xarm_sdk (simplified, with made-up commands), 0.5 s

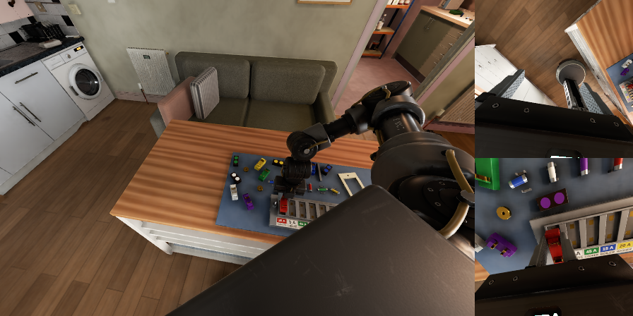R 326 -373 78, 0 0 -100, -62 -79 0, 25. L 464 432 568, 0 0 -100, 0 -100 0, 110. Base. Head -29 50. Camera 118 -37 742, 57 -31 -76, -48 -88 0
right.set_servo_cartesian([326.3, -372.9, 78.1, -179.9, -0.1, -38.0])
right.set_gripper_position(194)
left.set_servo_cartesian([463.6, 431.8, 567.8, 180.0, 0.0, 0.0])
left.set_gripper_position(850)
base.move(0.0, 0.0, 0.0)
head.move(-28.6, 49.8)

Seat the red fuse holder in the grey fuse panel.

right.set_servo_cartesian([325.3, -372.5, 59.8, -179.9, -0.1, -38.0])
right.set_gripper_position(0)
left.set_servo_cartesian([463.3, 432.0, 567.9, 180.0, 0.0, 0.0])
base.move(-0.1, 0.0, 0.0)
